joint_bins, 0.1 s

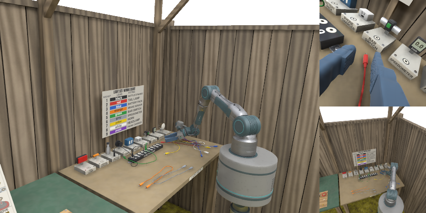R joints 35 65 96 112 60 12, 689 -218 885, 85 39 -37, 45 -88 12, 33. Torso joints 257. Base. Camera -196 1503 1619, 48 -85 -23, -87 -50 5

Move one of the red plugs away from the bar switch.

127 133 117 118 128 136 46 128 128 128 128
